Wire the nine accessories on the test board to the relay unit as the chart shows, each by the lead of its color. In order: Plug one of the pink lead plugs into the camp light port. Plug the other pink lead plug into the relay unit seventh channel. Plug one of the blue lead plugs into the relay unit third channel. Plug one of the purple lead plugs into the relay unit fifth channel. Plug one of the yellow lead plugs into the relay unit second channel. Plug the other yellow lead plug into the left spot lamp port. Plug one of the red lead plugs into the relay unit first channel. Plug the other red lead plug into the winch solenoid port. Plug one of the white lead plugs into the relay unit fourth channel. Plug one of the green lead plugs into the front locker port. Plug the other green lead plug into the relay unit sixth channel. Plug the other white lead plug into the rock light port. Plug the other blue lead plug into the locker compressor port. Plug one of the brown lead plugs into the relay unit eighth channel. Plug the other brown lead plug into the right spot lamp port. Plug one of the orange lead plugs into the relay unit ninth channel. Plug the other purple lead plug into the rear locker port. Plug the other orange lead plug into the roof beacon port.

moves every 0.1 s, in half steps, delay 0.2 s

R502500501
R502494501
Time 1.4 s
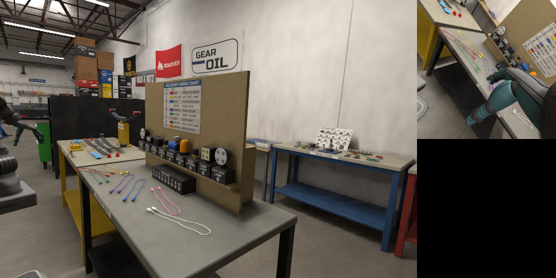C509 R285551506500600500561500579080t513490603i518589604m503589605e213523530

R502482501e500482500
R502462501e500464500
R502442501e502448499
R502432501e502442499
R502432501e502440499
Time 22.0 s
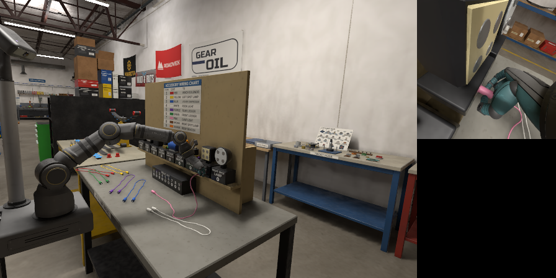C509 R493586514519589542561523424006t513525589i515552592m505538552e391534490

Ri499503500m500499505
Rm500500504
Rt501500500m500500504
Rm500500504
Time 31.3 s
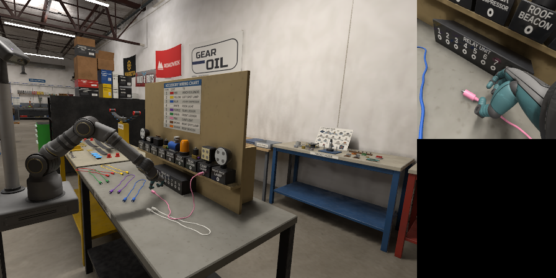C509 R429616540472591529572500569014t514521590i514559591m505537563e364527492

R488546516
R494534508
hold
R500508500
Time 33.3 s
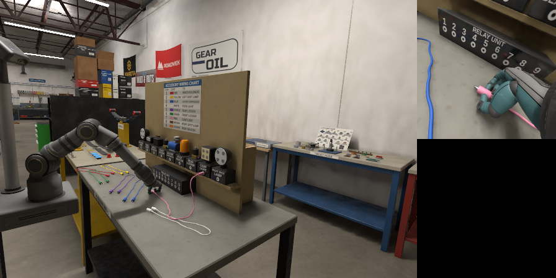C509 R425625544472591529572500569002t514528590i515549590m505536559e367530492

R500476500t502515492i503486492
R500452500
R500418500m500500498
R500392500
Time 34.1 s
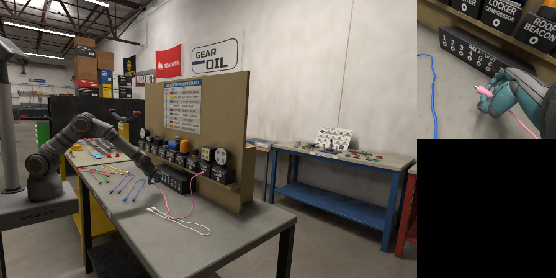C509 R425609544472592529573501568002t515528590i515549591m505537554e361523493

R488478487474558517500
R488496485472562518500
R490502484473564515500
R490506484474566511500
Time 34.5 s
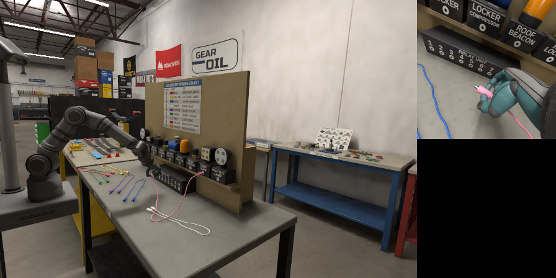C509 R424600542472592525587514547002t515528590i515549591m505538553e351516497

R488508485477568506500
R485512483480570501500
R485514483482570494500
R485516481486570487500
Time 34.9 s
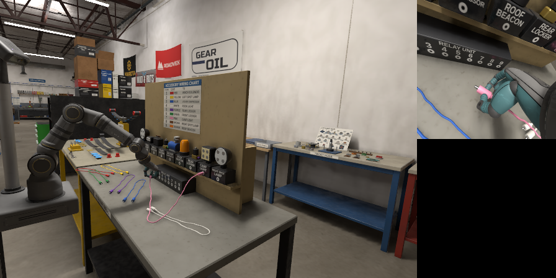C509 R422602539474594522596524514002t515528590i515549591m505538553e344513504

R483518484488568478500
R481520484490566472500e432514587
R481522484493564465500
R482522486495562460500
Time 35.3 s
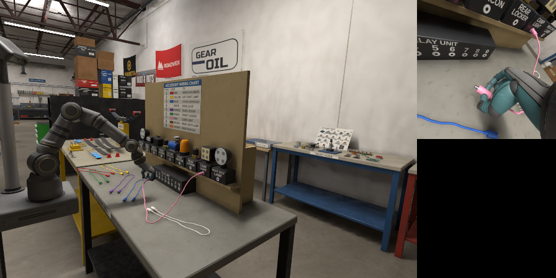C509 R420604536487597522596518478002t515528590i515549591m505538553e337512511

R484520486496560455500
R487520489496558453500
R501524502496556453500
R522532519496554455500
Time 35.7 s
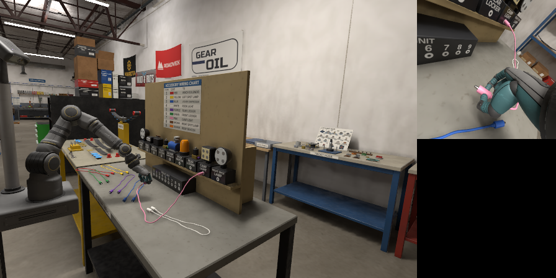C509 R418608534512597520585500448002t515528590i515549591m505538553e326517527

R553540544496544464500i503486491
R577548562498530476500
R584548567498516486500
R576542558
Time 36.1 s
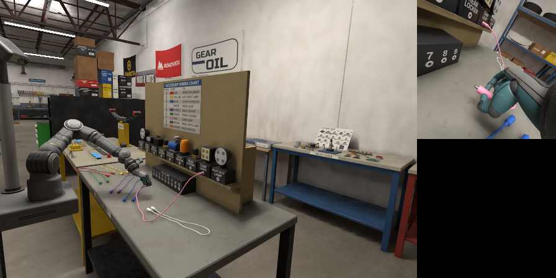C509 R422613537537592511567482428002t515528590i515549591m505538553e315537546

R552528540
hold
R513506509
hold
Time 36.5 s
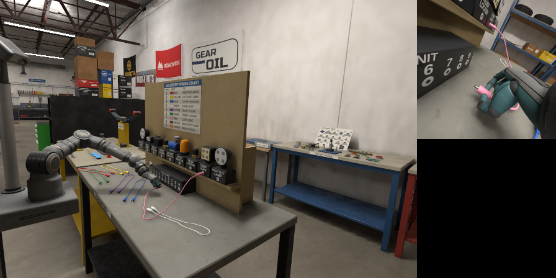C509 R432618545542591509562479425002t515528590i515549591m505538553e322552551

hold
hold
R521498515498504507500
R539498529493506512500
R550498538490508515500
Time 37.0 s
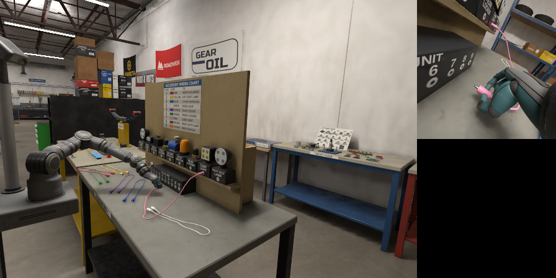C509 R433619546542590509562479425002t515528590i515549591m505538553e324553551

R549500537489508513500
R541498530
R533498524495502505500
R528500519
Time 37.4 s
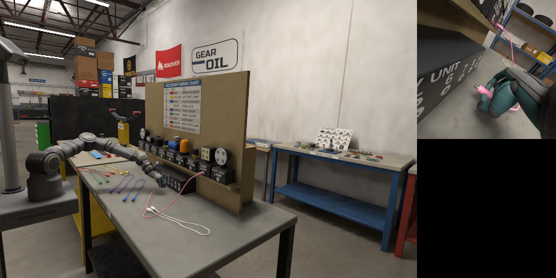C509 R439619551536593504561479424002t515528590i515549591m505538553e332556550

R523500517
R519500516
R516498514
R514498513
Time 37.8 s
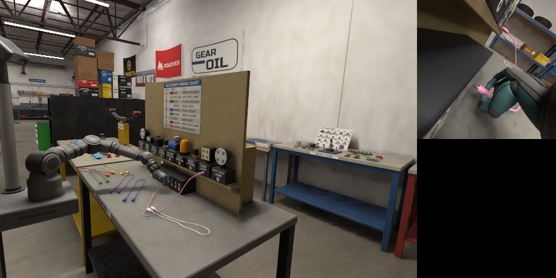C509 R443619554534594501561479423002t515528590i515549591m505538553e338559549

R513498511
R514500513
R514500513
R514500515
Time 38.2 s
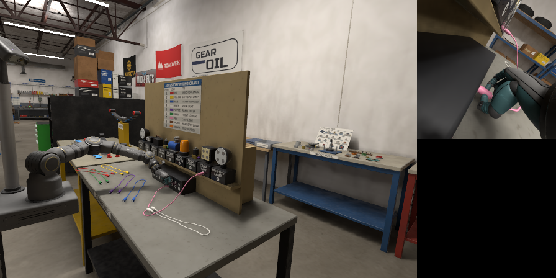C509 R445619556534594501561479423002t513528590i515550591m505538553e341560548

R514500515
hold
hold
hold
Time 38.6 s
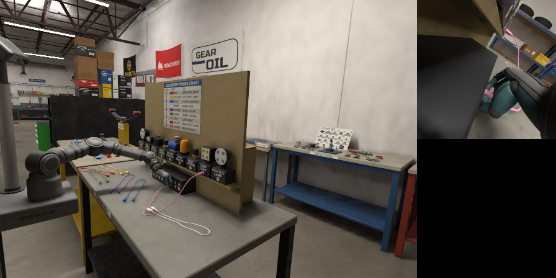C509 R446619557534594501560479423002t513528589i515550591m505538553e342561548

hold
R503500505
R501500502t504511495i502488493
R499500502t502504498i501496498
Rt500499500i499500500
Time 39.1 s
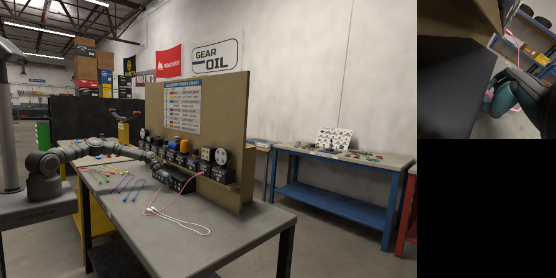C509 R446619557534594501560479423002t512529589i515550591m505538553e342561547

R501500504500500500500i495501499
R501500502t499498500i498501499
Rt499497500i499502499
Rt499493500i498506499m500500501
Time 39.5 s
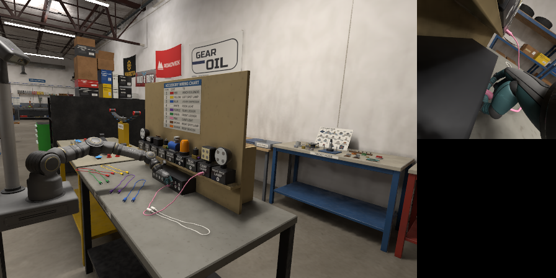C509 R446619557534594502561479423004t513527589i516552592m505538553e341561548

Rt501494501i498507499m500499505
Ri499505500m500500505
Rt502499501m500500505
Ri500500501m500500505
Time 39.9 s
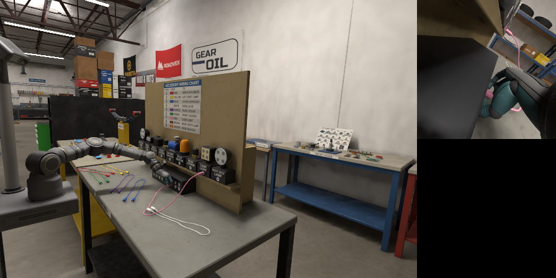C509 R446619557534594501560479423014t513521590i514559591m505537556e342561548

Rt501500500
Ri500499500m500500503
hold
Rm500500501
hold
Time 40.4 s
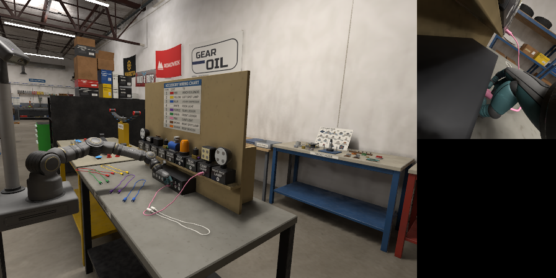C509 R446619557534594501560479423014t514521590i514558592m505537562e341561548

hold
R493476498
R484452494
R474420488
R468400480
R464384472
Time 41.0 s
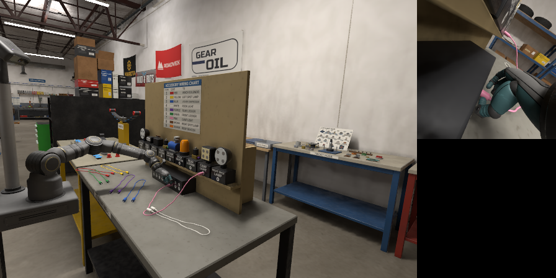C509 R445615557534594501560479423014t514521590i514558591m505537562e340559548

R460376467
R460374465
R460376465
R465392470
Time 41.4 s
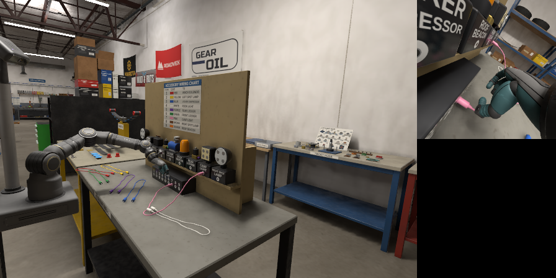C509 R439596553535594502561479423014t514521590i514558591m505537562e331545547

R472412474
R483442482
R491468490
hold
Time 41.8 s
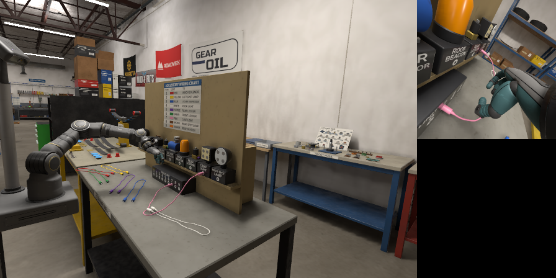C509 R434583549534594502561479423014t514521590i514558591m505537562e326537544

hold
hold
hold
B500496500
B500485500
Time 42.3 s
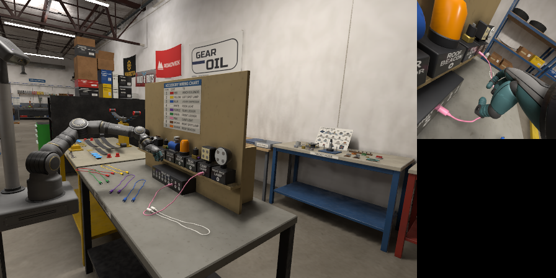C509 R434580548534594501560479423014t514521590i514558591m505537562e325535543

B500468500
B501453500
B501444500
B501443500
